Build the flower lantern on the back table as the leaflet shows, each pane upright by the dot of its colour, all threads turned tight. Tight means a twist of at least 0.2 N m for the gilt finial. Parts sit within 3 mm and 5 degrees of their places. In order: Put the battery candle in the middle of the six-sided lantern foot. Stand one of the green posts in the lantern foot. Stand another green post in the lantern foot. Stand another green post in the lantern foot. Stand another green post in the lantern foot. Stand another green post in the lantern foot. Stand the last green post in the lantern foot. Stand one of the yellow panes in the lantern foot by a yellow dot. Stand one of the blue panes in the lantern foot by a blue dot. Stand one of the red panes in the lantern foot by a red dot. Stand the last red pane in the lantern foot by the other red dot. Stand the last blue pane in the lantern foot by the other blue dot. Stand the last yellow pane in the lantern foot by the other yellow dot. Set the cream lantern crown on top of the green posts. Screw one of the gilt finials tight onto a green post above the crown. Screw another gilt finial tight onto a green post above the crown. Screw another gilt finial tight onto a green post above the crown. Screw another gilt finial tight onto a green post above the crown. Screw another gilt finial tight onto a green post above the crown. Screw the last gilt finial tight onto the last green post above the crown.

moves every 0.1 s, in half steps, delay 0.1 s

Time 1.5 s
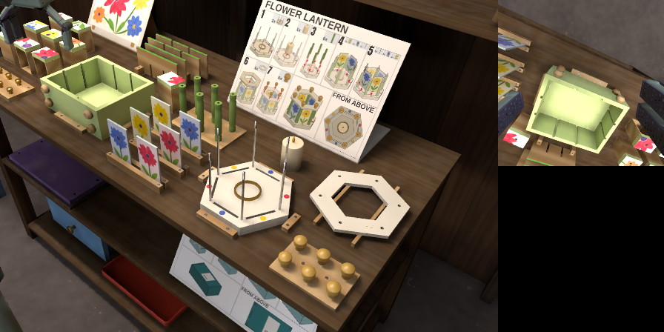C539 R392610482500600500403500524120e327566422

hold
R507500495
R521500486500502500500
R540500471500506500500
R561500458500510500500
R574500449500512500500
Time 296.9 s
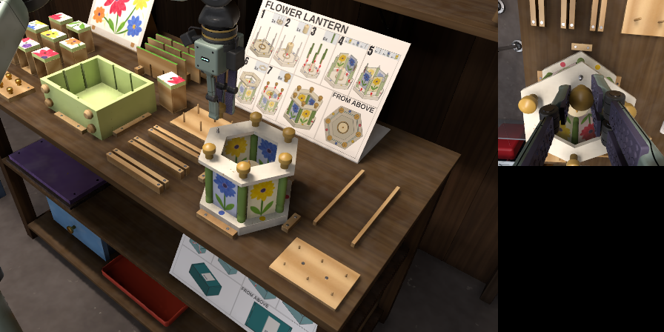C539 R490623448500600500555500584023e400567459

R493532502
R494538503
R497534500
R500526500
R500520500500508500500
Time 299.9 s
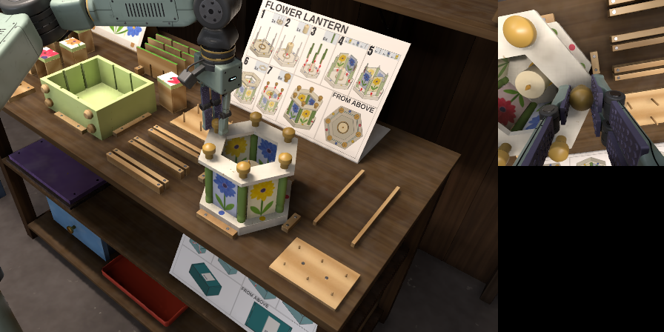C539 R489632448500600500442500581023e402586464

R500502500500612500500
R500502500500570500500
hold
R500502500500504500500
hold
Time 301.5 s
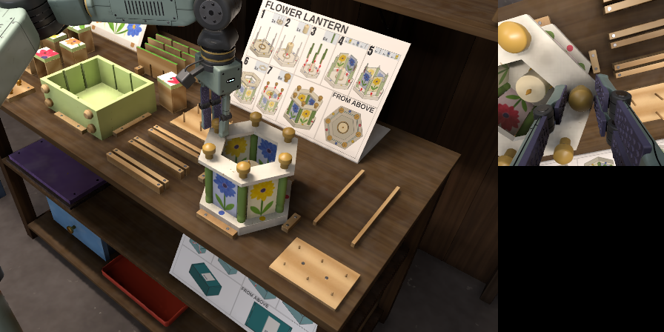C539 R489633448499600500430499572032e401582463

R500500500500380500500
R500500500500378500500
R501500501500378500500e498482496
R501500501500378500500
R500498500500380500500
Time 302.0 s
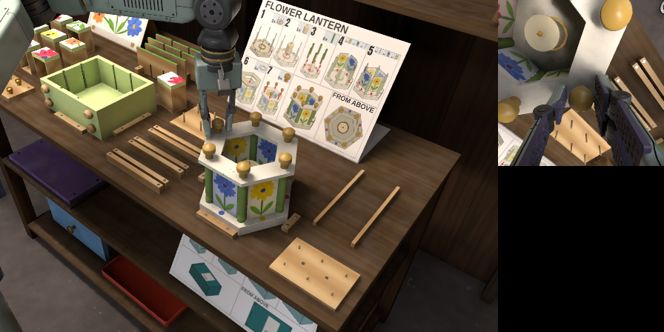C539 R489633448500600500405500469032e400576462

R500498500500382500500
R500500500500382500500e497478492
R501500501500378500500e497486494
R499500501500380500500e497508503
R500498500500378500500
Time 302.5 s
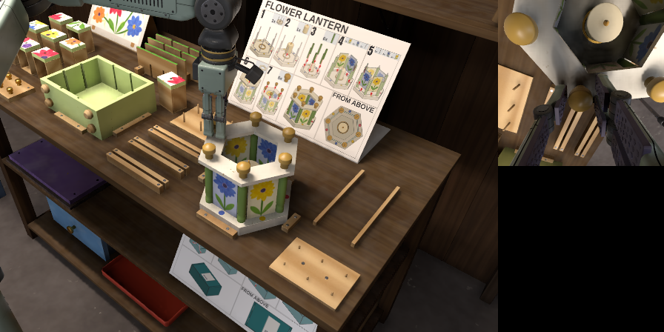C539 R489633448500600500485500401032e400570460

R500500500500380500500e499504501
R500500500500380500500e499506501
R500502500500382500500e499496499
R499500501500380500500e499502501
R499498499500380500500
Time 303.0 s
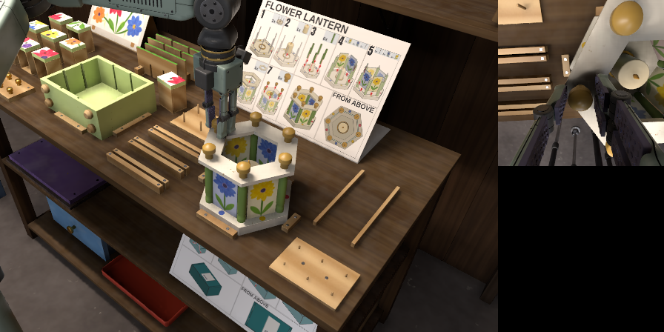C539 R489633448500600500583500444032e399570460

R499500499500386500468e500510503
R500500500500430500500e500518506
R500502500500472500500
hold
R500500500500500500500
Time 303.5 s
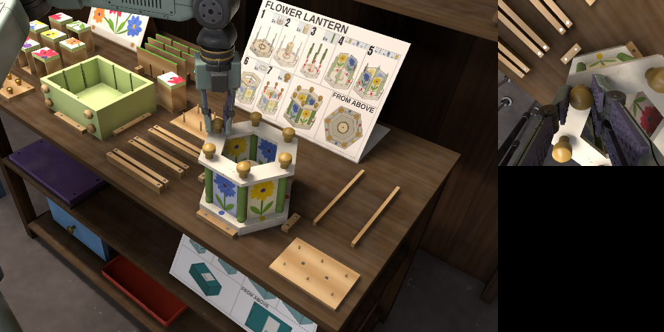C539 R489632448500600500599500516024e399572461

hold
R500500500500508500500
R501500501500550500500
R501500501500594500500
R501500501500616500500
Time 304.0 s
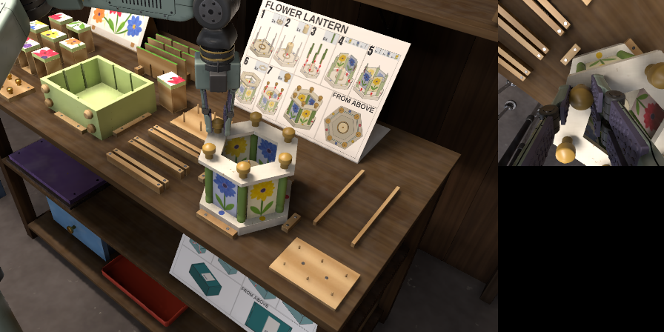C539 R489632448500600500600500502023e399573461

R500500500500618500500e505536510
R500500500500620500500
R501500499500620500500
R501500499500622500500
R501500499500624500500
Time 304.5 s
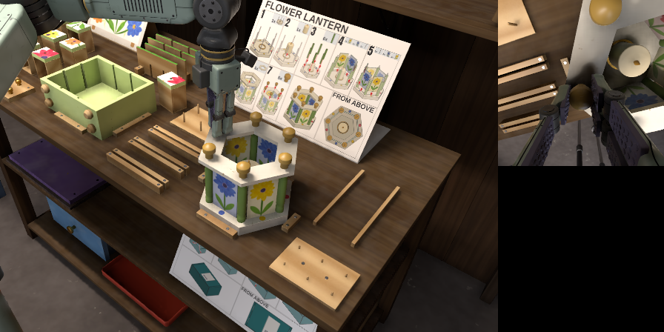C539 R489633448500600500548500413023e400581463

R501500499500622500500
R501500499500618500500
R500500497500620500500e501510501
R500500497499622499500e499494499
R500500497499620499500
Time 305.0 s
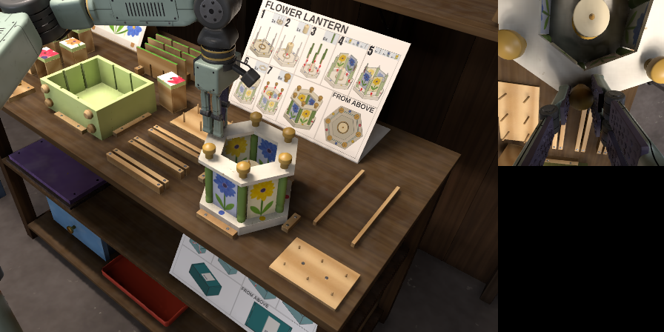C539 R489633449500600500442500418023e401586464

R500500497500622500500
R500500497500624500500e503502500
R500500497500620500500e496488499
R500500497500622500500
R500500497500620500500
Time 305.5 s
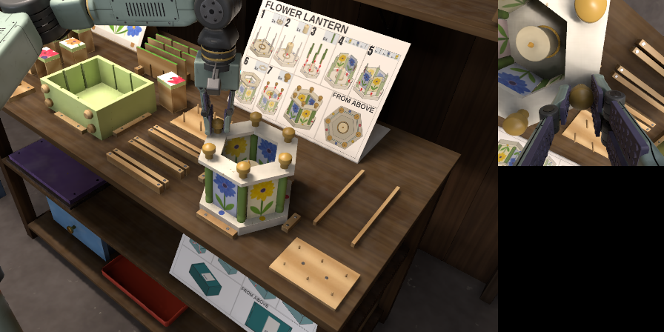C539 R489633448499600500401499516023e402585464

R500500497500622500500e497500500
R499500499500620500500e494484497
R499500499500622500500
R499500499500612500500
R499500499500570500500
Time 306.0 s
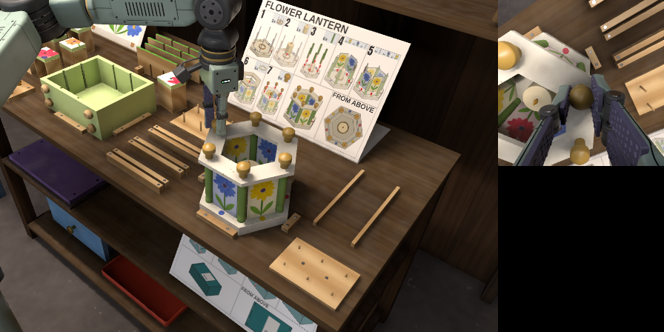C539 R489633448500600501471499596023e401585464

R499500499500526500500
hold
hold
R499500499500500500510
R497500500500500500509
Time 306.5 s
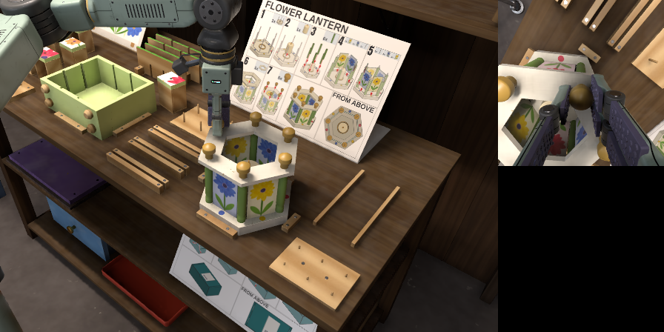C539 R489633448500600501502499600023e402587464

hold
hold
R501500499499490501500
R501500499499450501500
R500500500500406500500
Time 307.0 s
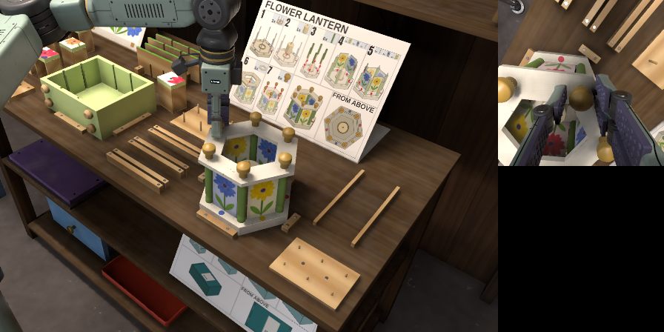C539 R489633448500600500500500600033e402587464

R499500501501386499500
R500500500500380500500
R501500499500378500500
R503500500500378500500
R500500500500380500500
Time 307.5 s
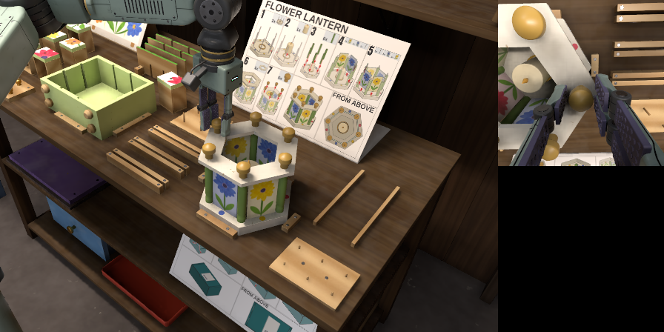C539 R489633448500600500416500554032e401581463

R500500500500380500500
R500500500500378500500
R500500500500380500500
R501498501500378500500
R500500500500380500500
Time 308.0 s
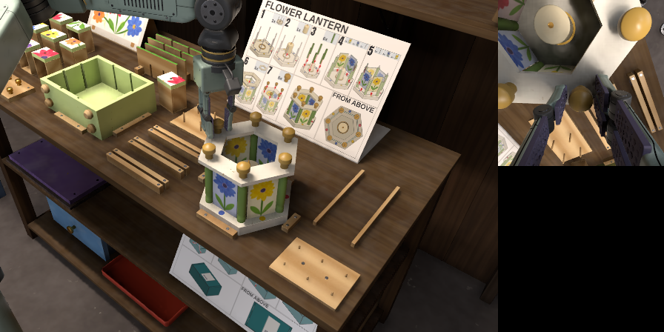C539 R489633448499600500414499448032e400573461

R500500500500382500500e496494499
R499500501500382500500
R500500503500380500500e497500500
R500498500500380500500e499506501
R500500500500380500500e500500500
